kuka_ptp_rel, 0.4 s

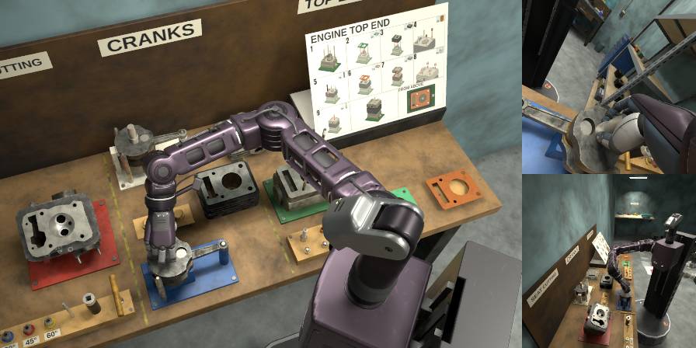R joints 80 36 -88 89 119 -69 -74, 459 -38 145, 2 7 -100, -48 88 6, 14, tips 17 30 103, 21 57 105, 1 55 103, -8 34 56, -18 33 50. Torso joints 653. Base. Camera 103 353 1210, 20 -52 -83, -91 -42 4

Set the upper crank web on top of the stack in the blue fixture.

PTP_REL {A1 -0.77, A2 -0.05, A3 -0.05, A4 -0.24, A5 -0.44, A6 0.34, A7 -0.46}
GRIP(0.0)
